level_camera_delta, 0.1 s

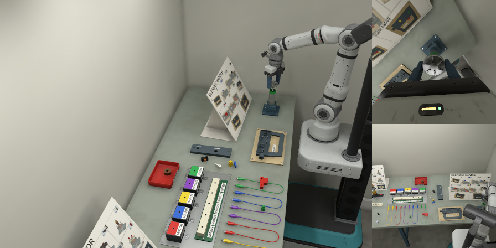R 414 1095 1823, 0 100 0, 78 0 62, 55. Base. Camera 1269, -3 59 81, 100 5 0

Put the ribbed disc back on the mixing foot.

R499506499500500500490 B500500500
